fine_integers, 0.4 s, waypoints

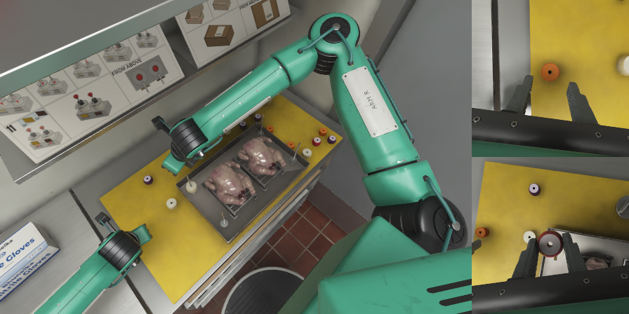R 603 -47 214, 40 14 -91, 33 -95 0, 34. L 561 176 77, 42 -8 -91, -18 -98 0, 48. Base. Camera 212 73 856, 38 -36 -86, -69 -72 0
60321,-4716,21394,-29601,-4962,-6611,3381,56067,17638,7741,30143,-2670,6685,4816,0,0,0

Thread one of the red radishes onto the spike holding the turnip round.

57491,-5952,18754,-29595,-4961,-6616,3083,56014,17563,7785,30158,-2678,6689,4816,-4,4,0
